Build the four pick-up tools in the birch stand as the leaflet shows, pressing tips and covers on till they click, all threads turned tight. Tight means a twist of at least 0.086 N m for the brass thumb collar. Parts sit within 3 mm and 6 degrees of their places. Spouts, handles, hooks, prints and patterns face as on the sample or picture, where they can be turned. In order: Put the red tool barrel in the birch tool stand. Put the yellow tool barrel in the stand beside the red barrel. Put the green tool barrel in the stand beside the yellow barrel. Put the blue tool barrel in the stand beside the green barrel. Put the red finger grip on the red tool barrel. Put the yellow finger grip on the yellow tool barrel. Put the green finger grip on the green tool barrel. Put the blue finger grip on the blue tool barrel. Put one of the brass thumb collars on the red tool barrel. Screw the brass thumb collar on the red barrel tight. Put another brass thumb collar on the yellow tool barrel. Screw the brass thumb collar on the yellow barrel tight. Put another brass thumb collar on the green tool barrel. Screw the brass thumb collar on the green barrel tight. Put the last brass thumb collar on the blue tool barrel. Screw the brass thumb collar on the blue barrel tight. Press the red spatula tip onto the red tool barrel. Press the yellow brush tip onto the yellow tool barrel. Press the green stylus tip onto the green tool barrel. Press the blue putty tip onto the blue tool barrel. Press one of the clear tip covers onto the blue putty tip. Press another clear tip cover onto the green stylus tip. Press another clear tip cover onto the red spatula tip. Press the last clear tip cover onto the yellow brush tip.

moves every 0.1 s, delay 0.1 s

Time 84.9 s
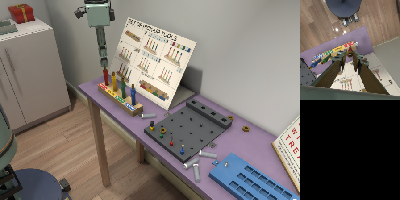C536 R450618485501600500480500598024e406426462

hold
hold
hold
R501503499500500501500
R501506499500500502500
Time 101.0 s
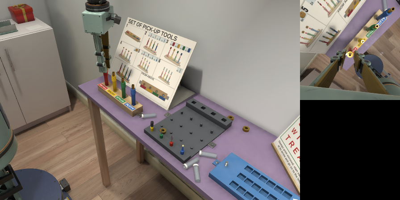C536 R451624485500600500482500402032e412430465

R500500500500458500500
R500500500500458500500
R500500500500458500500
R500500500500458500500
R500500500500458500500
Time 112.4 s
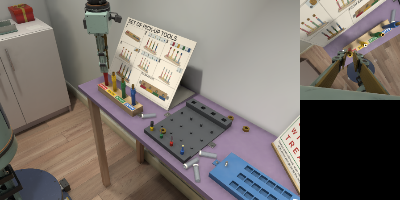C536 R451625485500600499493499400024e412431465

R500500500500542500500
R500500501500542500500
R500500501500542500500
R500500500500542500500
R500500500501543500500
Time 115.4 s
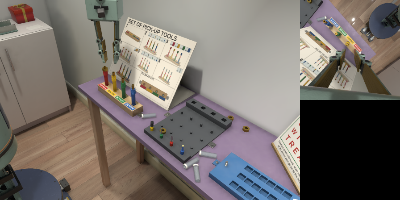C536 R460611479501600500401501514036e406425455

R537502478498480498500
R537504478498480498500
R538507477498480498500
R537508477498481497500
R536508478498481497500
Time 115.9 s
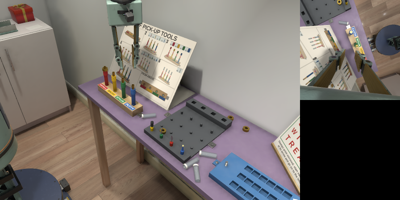C536 R480612468502600499403502478039e416429449

R537508478499480497500
R537508479499480497500
R537508478498481497500
R537508479498481497500
R537509480498480497500
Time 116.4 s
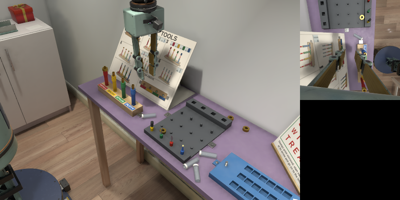C536 R497616457504600500415504448039e427436442

R537509480499480497500
R536508480499481497500
R536508480499481497500
R536509481498480497500
R537509482498480497500
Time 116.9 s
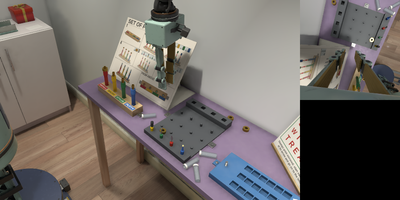C536 R518620446507600500441504419039e438444436

R537510482499481497500
R537510483499481497500
R536510484499481497500
R536509485499481497500
R536510485499480497500
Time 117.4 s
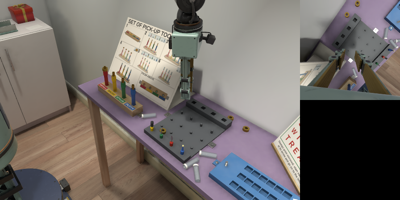C536 R535624437509600502470504405039e449454430

R537510486499480497500
R537511487499481497500
R536512489499481497500
R535512493499481497500
R536513496499481496500
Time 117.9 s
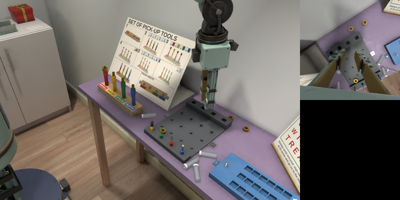C536 R554629430509599504505503400039e460467424

R536514499499481497500
R535517505499481497500
R534519511500481497500
R530520514500483497500
R525519512500486497500
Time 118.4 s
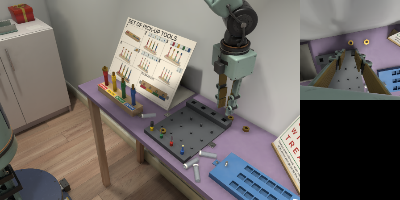C536 R574638430510599506543502410039e471483424

R516517509500491497500
R509512505500495497500
R504506503
R501502501
hold
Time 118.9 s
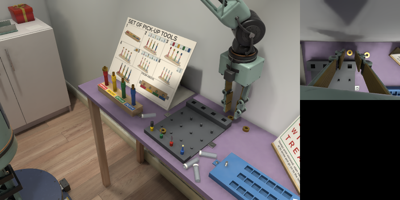C536 R582645434511599508556500417039e476493425

hold
R499507500
R499514500
R499517500
R499513500
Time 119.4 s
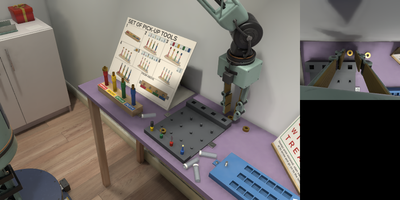C536 R581647434511599508556500417039e477494425

R500507500
hold
hold
R500500500500500500461
hold
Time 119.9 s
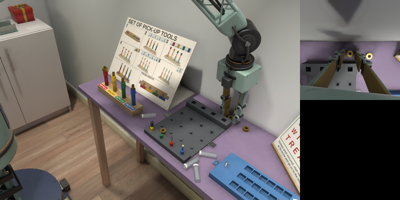C536 R581652434511599508556500417039e478496425

hold
hold
hold
hold
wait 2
R499492500
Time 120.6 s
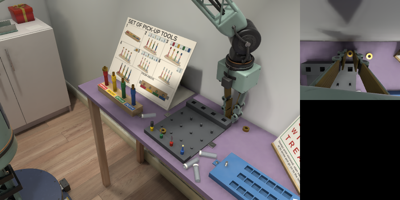C536 R581652434511599508556500417024e478496425

R497482501500499500500
R489467503500496500500
R479461505500492500500
R466461508500488501500
R456468510500484501500
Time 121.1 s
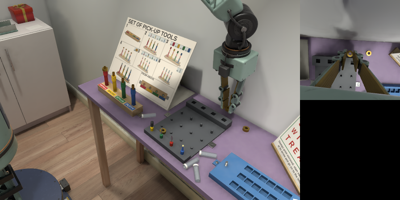C536 R575638435513599509562499422024e472485426

R450478512500481502500
R447483513500480503500
R447488514500480503500
R447489514500480503500
R447489515500480503500
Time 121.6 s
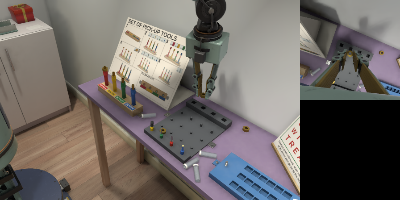C536 R549628442510599512585497447024e457463428

R447491516500480503500
R448492518500480503500
R447492518500480503500
R448492518500480503500
R448492518500480503500
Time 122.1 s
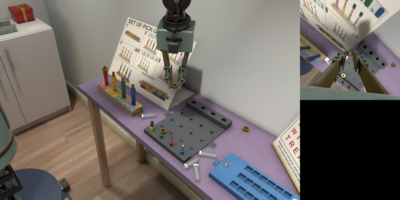C536 R525623450506599513597497476024e444449432

R448493519500480503500
R447493519500480503500
R448493519500480502500
R448493519500480503500
R448493519500480503500
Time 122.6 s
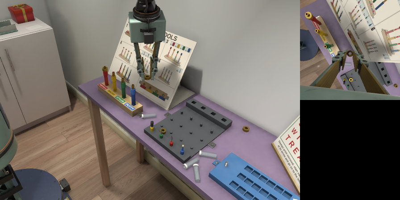C536 R495619460501599513599497515024e431438437

R449494519500480503500
R450494519501481502500
R454495518501482502500
R461498515501485502500
R470501512500488503500
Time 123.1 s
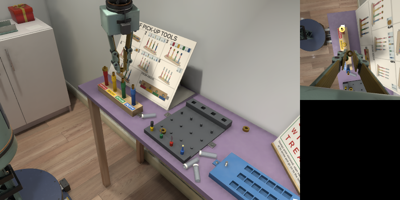C536 R472616468496599512590498544024e418429444

R480505508500492503500
R488506505500495502500
R495505502
hold
hold
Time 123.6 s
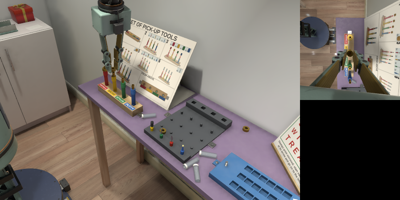C536 R462618472493599511583500556024e416429447

hold
hold
R501503500
R501507500501500500500
R501509500
R501508500
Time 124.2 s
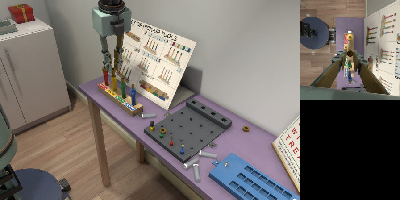C536 R462619472492599512583500556024e417430447

R500508500
R500508500
R500505500
R500502500
hold
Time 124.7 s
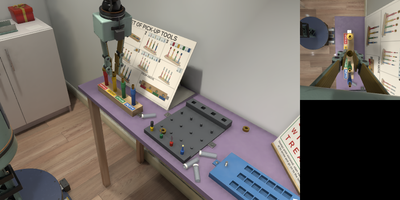C536 R462623472492599512583500556024e421432448

hold
R500501500
R500501500500500500511
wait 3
R500500500499500500500
R499500501496500498500
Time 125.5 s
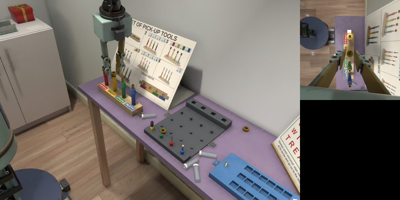C536 R462623472492599512583500556035e421432448

R499501502493500495500
R498501502491500494500
R499501502492497495497
R499501502496484497500
R500500501498471498500
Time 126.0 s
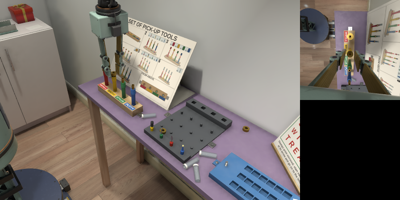C536 R462623473499600502582500557035e417431454

R500500499500464499500
R500499500500462500500
R500500500500462500500
R501500500500462500500
R500500500500462500500
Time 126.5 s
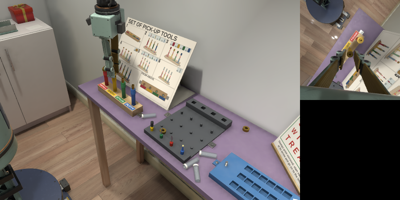C536 R462623473500600500534500594032e417431455

R500500500500465500500
R500500500500478500500
hold
R500500500
R500500501500500500468
